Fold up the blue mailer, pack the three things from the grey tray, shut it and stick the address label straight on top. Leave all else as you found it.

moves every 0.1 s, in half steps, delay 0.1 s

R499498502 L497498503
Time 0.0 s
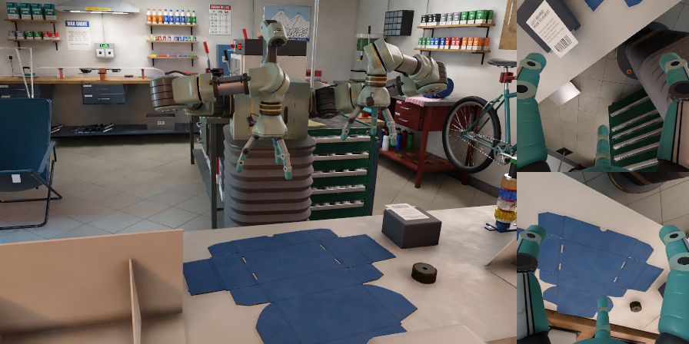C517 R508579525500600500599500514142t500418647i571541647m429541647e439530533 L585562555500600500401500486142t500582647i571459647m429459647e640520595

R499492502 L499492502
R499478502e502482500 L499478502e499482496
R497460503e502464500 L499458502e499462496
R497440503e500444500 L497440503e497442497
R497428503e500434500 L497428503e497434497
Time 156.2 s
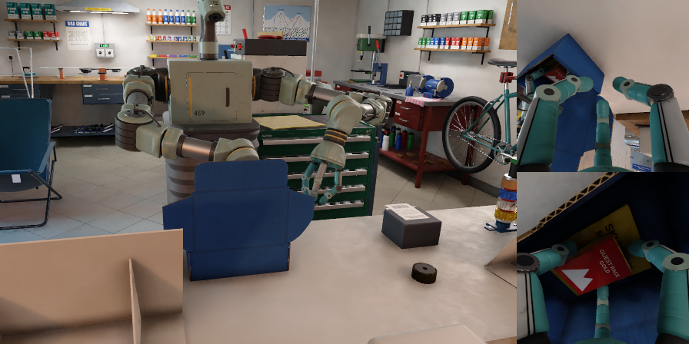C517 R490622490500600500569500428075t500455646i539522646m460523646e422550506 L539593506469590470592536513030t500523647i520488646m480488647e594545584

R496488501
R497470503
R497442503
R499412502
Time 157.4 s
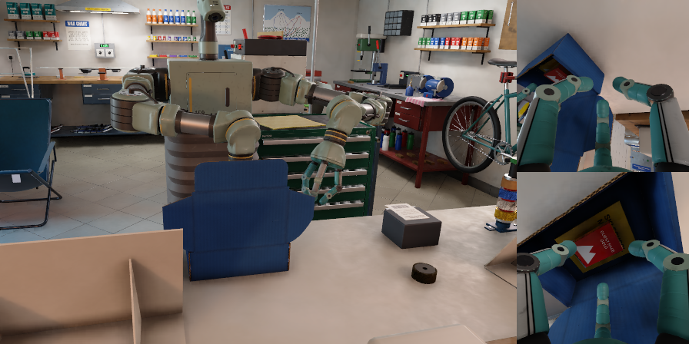C517 R490604489500600500569500428075t500455646i539522646m460523646e421537504 L539593506469590470592536513030t500523647i520488646m480488647e594545584

R428418516491490473500t500512500i490494500m510494500 L501444428496536517500
R393384518490488459500 L501420395496552524500
R379374518490486453500t500512500i490494500m510494500 L498412383494556526500
R380386505498490451500t500512500i490494500m510494500 L497414387494554524500
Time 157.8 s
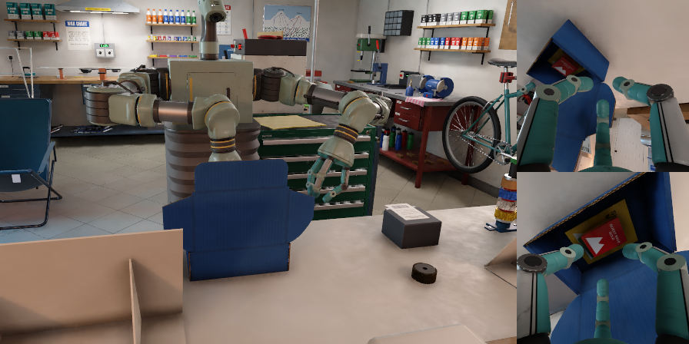C517 R481593491513599496572488431055t500465646i531518646m469518646e407534502 L539585496457587475590543497030t500523647i520488646m480488647e591544577

R387400491504494450500t500510500i490495500m510494500e318518539 L500422399494550524500
R391416475512500450500t500502499i497499499m503498499 L500434416495542520500
R385426452521504443500t500501500i499500500m501500500 L501454444495530514500
R377432434529508435500t500501500i499499500m501499500
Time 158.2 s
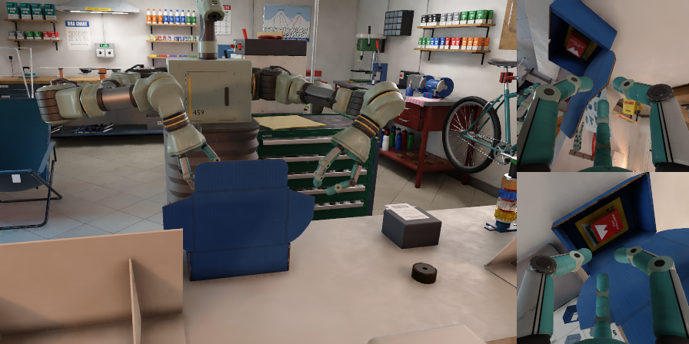C517 R465578489539592499568471433036t500475646i522513646m477513646e377534507 L539574480442580486580554473030t500523647i520488646m480488647e580540560

R371434419534510430500t500507499i492495498m508496498
R380438414539514431500t500511496i486492494m514492494
R415450414546518437500t500500501i499500501m501499501
R460464413555522447500t500496502
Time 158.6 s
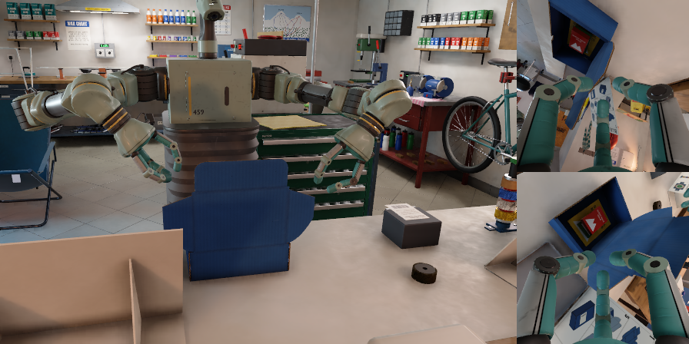C517 R447568478568572512552463423017t500483644i514508643m486508643e357541517 L539572478440579488578555469030t500523647i520488646m480488647e575538555

R508478414564526458500e569540464
R539486416568528465500e600550453 L502498501
R557492420571530470500m499501500e621558449
R557496432566526475500e621550458
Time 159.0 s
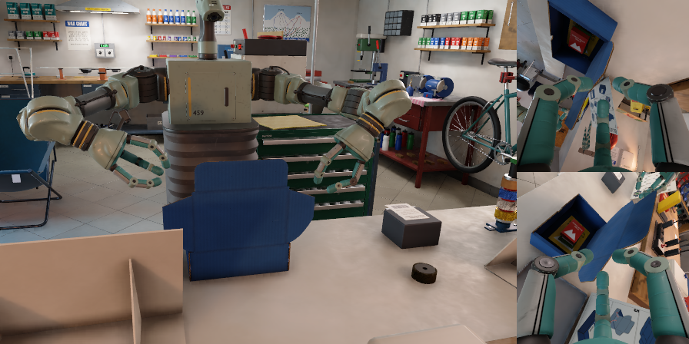C517 R447564464585549521534481408029t500477647i519512647m480511647e362546515 L539572477440579488578555469030t500523647i520488646m480488647e575538555

R542498455547518482500
hold
R509498496511506495500
hold
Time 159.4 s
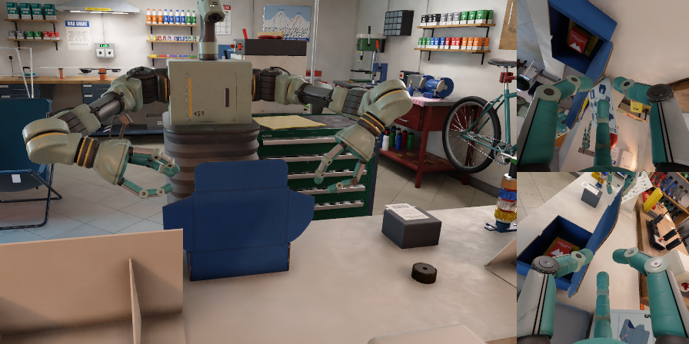C517 R454564457591535524524502403030t500477647i519512647m480511646e376552510 L539572477440579488578555469030t500523647i520488646m480488647e575538555

hold
hold
R529498509e527512493 L482520500500498500500
R558498517500500502500e544526493 L464540496
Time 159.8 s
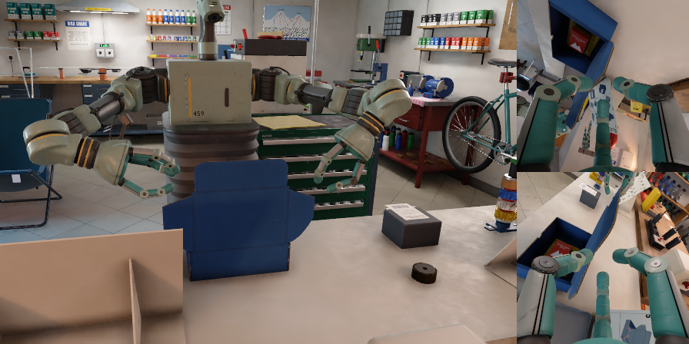C517 R454564457591534523523504403030t500477647i519512647m480511646e376553510 L539572478440579488578555469030t500523647i520488646m480488647e575538555

R584498525e560536491 L450560496498496500500
R589496526 L447562494
R567496521 L460548497
hold
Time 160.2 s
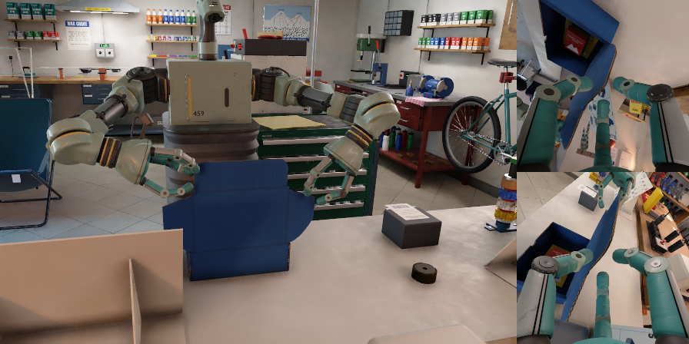C517 R465564459591535523523504403030t500477647i519512647m480512646e382557509 L532580476440579487578555470030t500523647i520488646m480488647e574543555

L488508501
hold
hold
hold
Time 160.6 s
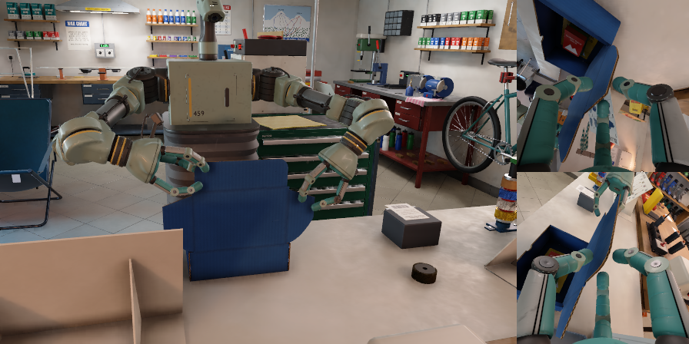C517 R468564460591535523523504403030t500477647i519512647m480512646e384559509 L530583476440579486578555470030t500523647i520488646m480488647e574545554

hold
hold
R501498506
hold
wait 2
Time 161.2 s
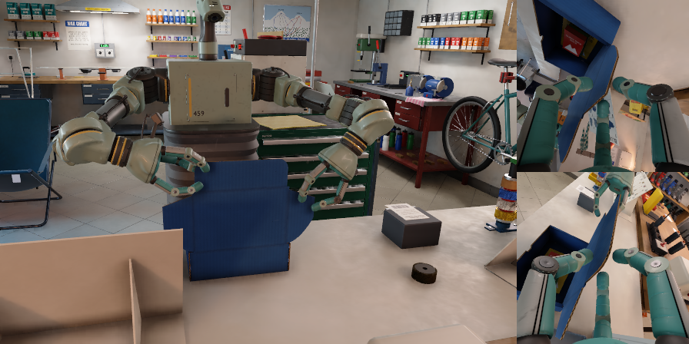C517 R469564461591535523523504403030t500477647i519512647m480512646e384559509 L530583476440579486578555470030t500523647i520488646m480488647e573545554

hold
R499498504t500505500i495497500m504498500 L499496504t500494500i496503500m504502500
L498496507
R498498507t500505500i495497500m504498500 Lt500494500i496503500m504503500
R498496507t500505500i495497500m504498500 L498498507t500494500i496502500m504503500
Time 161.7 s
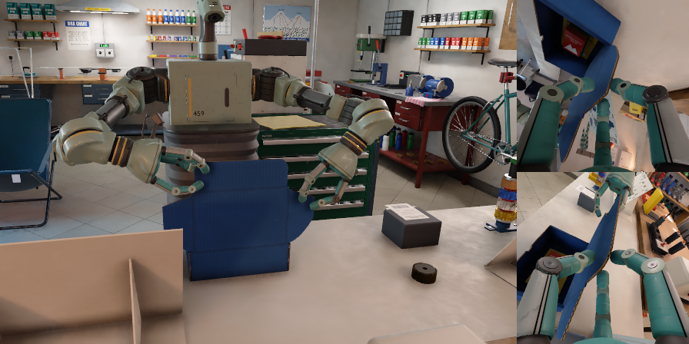C517 R469564461591535523523504403022t500481647i516509647m483510647e384559509 L530583476440579486578555470022t500518647i517490647m483490647e574545554

R498496509502500500500t500505500i495497500m504498500 L498498507t500494500i496502500m504503500
Rt500505500i495497500m504497500 L498498507t500494500i496502500m505502500
Rt500505500i495497500m504497500 L498496509t500494500i496503500m505502500
R498496507i495497500m504497500 Lt500494500i496503500m505503500
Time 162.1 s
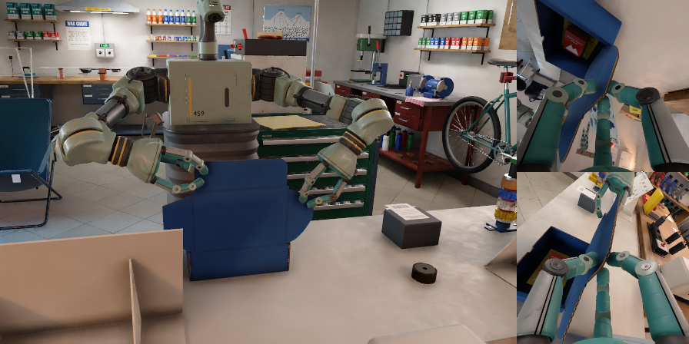C517 R469564462591534523523505403011t500487647i510506647m487507647e383559509 L530583477440579486578555470011t500511647i513493647m488493647e574546555

Rt500500499i495497500m505498500 Lt500499499i495503500m505503500
Ri499499499m505497500 Lt500501499i497501500m505503500
Rm505497500 Li499500499m505503499
Rm505497500 Lt500493497i493504496m506503496
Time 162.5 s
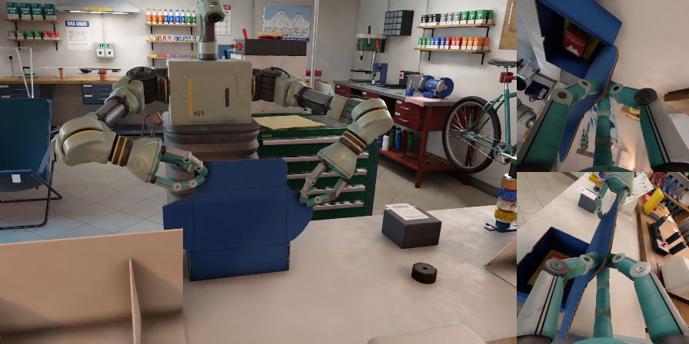C517 R468564462591534523523505403005t500487646i507505647m492505647e383559510 L530583477440579486578555470005t500510647i510494648m492496648e575546555

Rt500508496i488493493m510494493 Lt500484492i482510488m516508488
Rt500517491i477487485m520488484 Lt500477487i472516479m524513480
R499498506493500498500t500523486i471483476m526485475 Lt500478486i471517476m526515477
R496500517467500492500m526485477 Lm526515478
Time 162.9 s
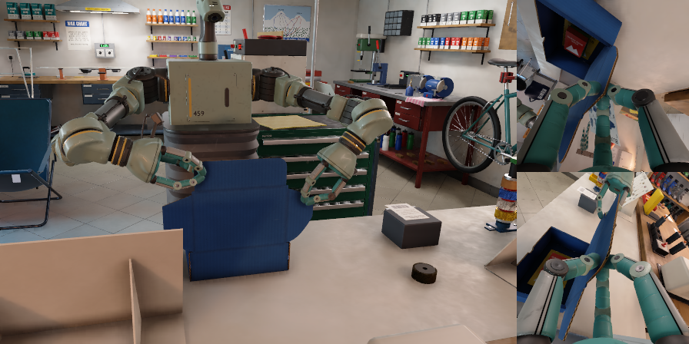C517 R468564462591534524523505403000t500489646i505502646m494503646e383559510 L530583477440579486578555470000t500506645i509495646m494497646e574546555

R493502529437500485500t500521487i473485477 Lt500480487
R491506537410500479500 Lt500479486i472517477
R490510542397500476500
R490518542391500475500
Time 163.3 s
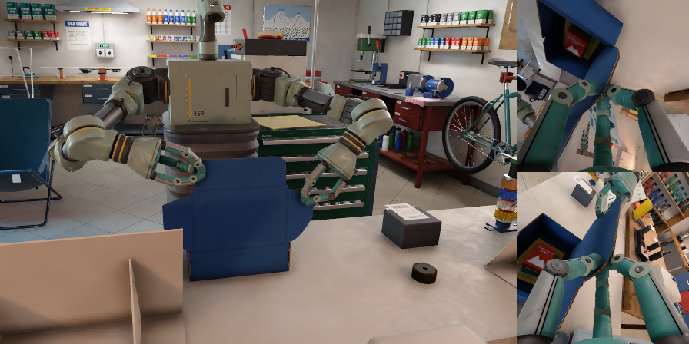C517 R468564465594532513522473406000t500490645i504503645m494502646e378565513 L529583477440579486578555470000t500506645i509495646m495497645e574546555

R489526540391502475500
R490534535389502476500
R493542531389502476500t500519489i475481477
R494548524389502478500t500518489
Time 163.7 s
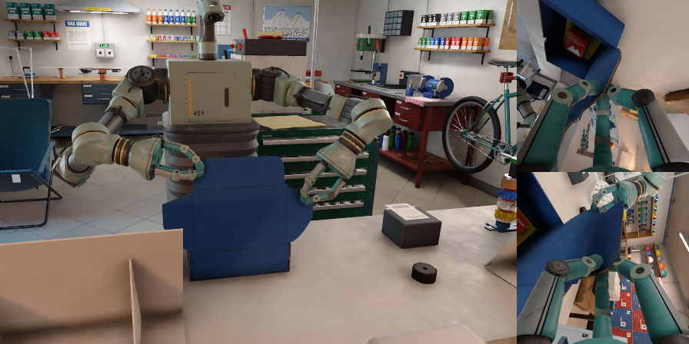C517 R467565471598521497514424436000t500491644i503507645m494502646e373581524 L529583478440579486578554470000t500506645i509495646m495497645e574546555

R494554518389502478500i475479476e560612584
R495554514389502478500e575604580
R497554511389502476500
R497554505391502475500i475481477
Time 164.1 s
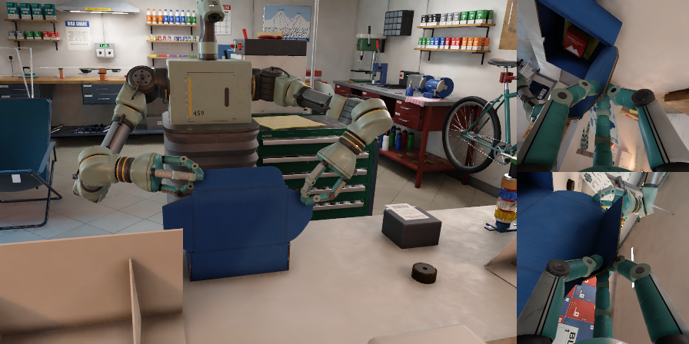C517 R466571473599504489502401488000t500492644i503506646m494503646e379597536 L529583477440579486578555470000t500506645i509495646m495497645e574546555

R500552500391502475500
R501550494391502475500
R503546489391500475500
R504544483391500475500
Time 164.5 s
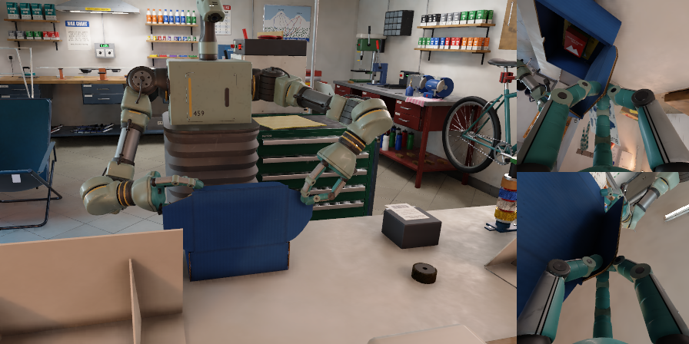C517 R466577473598484492489411544000t500492644i503506646m493503646e393607544 L529583477440579486578555470000t500506645i509495646m495497645e574546555

R503538481395500476500
R503528487421502482500
hold
R500508500478500495500
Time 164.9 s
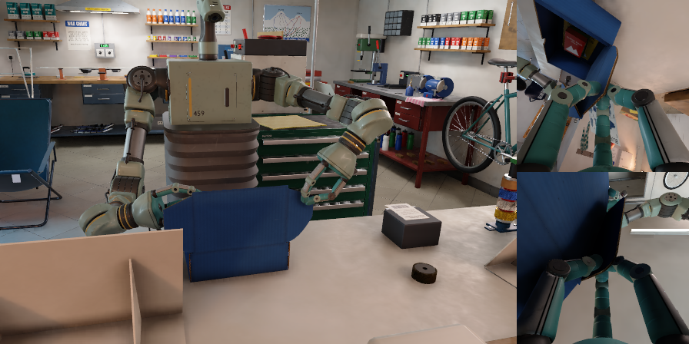C517 R466582470596471503481445581000t500491645i502505645m493502646e403605539 L530583477440579486578555470000t500506645i509495646m495497645e574546555

hold
hold
hold
R499498502500500500500
hold
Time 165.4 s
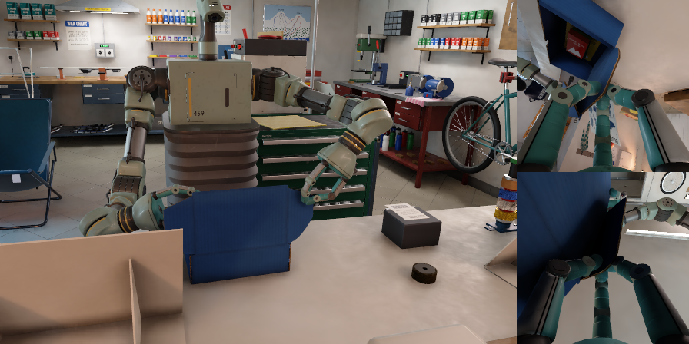C517 R466582471595470505480450584000t500491645i502505645m493502646e405604538 L530583477440579486578554470000t500506645i509495646m495497645e574546555

R499498502
hold
Rt500516490i479484481m524488481
R499502502t500507496i490493493m511495493
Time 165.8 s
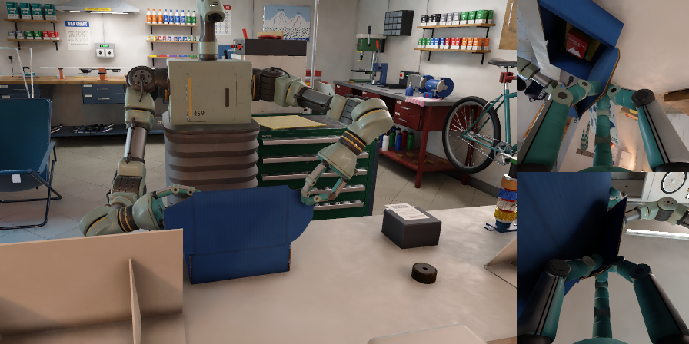C517 R467582470595470504480450584000t500491645i502505645m493502646e405604539 L530583477440579486578555470000t500506645i509495646m495497645e574546555

R498506500t500499500i501500500m499500500
Rt500498500i503501500m498501500
Rt500497500i505501500m497501500
Rt500496500i505500500m498501499
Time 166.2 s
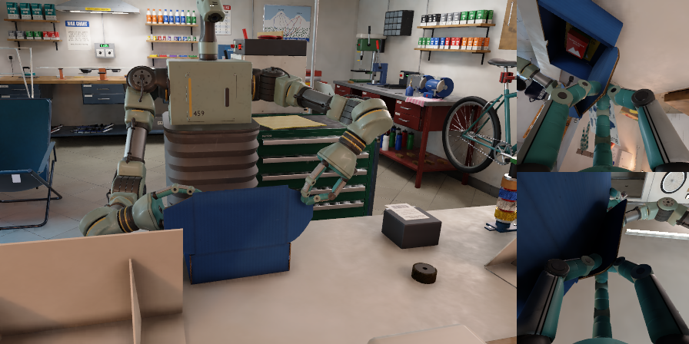C517 R466582470595470504480450584004t500490645i502508646m489504647e405604538 L530583477440579486578555470000t500506645i509495646m495497645e574546555

Rt500487501i516504501m490506499
Rt500484501i519506501m490507499
Rt500484501i519505501m493506500
Rt500489500i515502500
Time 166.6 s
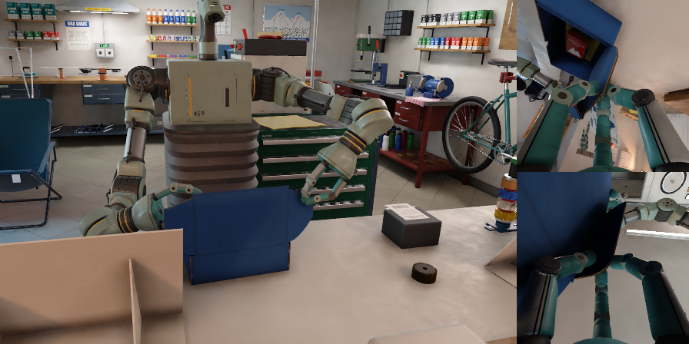C517 R466583470595470504480450584024t500478646i513513646m482508646e405604538 L530583477440579486578555470000t500506645i509495646m495497645e574546555

Rt500497500i505498500m500501500
Rt500503501i498498501
Rt500503501i497499501
Rt500504500i496499500
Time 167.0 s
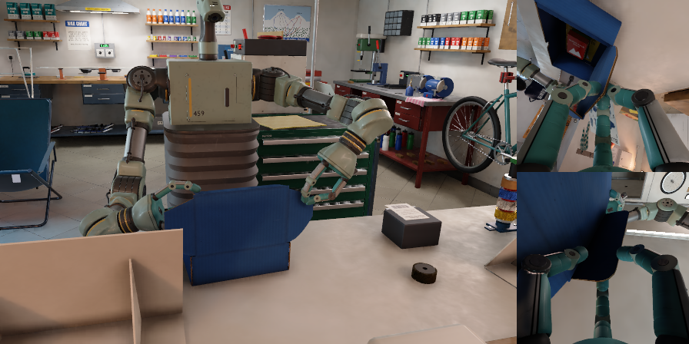C517 R466583470595470505480450584040t500471646i525513646m477513647e405604538 L530583477440579486578555470000t500506645i509495646m495497645e574546555

Rt500503499i496498499m505497498
Rt500511496i486492494m516491493
Rt500519492i477487487m526485486
Rt500519491i476486485m527484483
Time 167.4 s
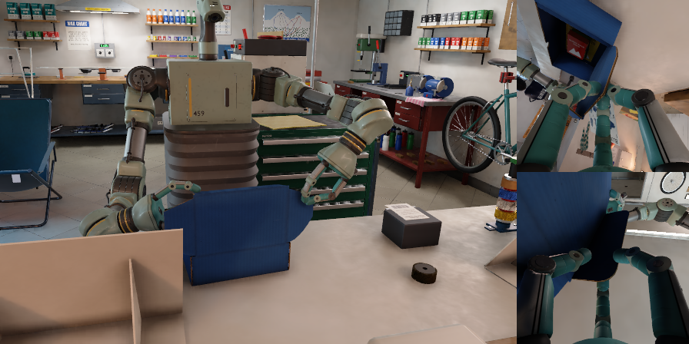C517 R466583470595470505480450584030t500477645i518511645m479513646e405604538 L530583477440579486578555470000t500506645i509495646m495497645e574546555

Rt500493504i510506505m494503503
Rt500487507i517513510m489505505
R497500503502500501500i516512509m488505505
R497492511518500506500i507505503m492502502
